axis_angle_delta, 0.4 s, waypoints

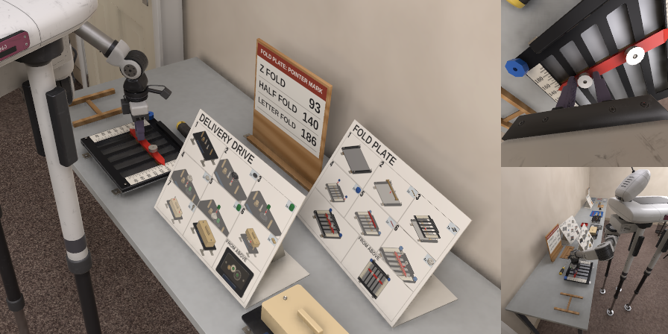R 571 35 843, 0 -1 -100, -65 -76 1, 32. Base. Camera -598 -1050 1909, 69 41 -60, 53 -84 3

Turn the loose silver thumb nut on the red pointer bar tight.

position: 0.0 0.0 0.0; rotation: 0.00 0.00 1.00 24.6
base: 0.0 0.0 0.0
